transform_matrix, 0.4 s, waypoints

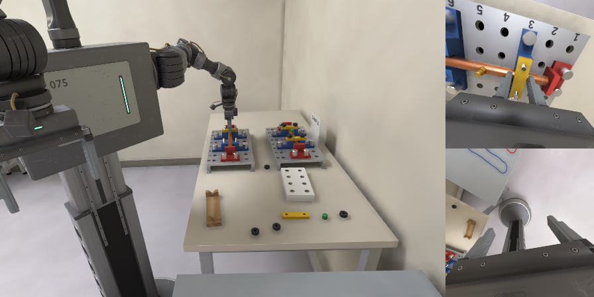R 352 -160 390, 0 0 -100, 0 -100 0, 110. L -125 721 95, 0 0 -100, -69 72 0, 32. Camera 801 -205 611, -66 61 -43, 70 71 -6
right matrix: 1.000 -0.004 -0.001 0.352 -0.004 -1.000 -0.004 -0.160 -0.001 0.004 -1.000 0.390; gripper: 0.110
left matrix: -0.720 -0.694 -0.002 -0.125 -0.693 0.720 -0.001 0.721 0.002 0.001 -1.000 0.095; gripper: 0.032

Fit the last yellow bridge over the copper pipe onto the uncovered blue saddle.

left matrix: -0.730 -0.684 -0.003 -0.122 -0.684 0.730 -0.001 0.719 0.003 0.001 -1.000 0.114
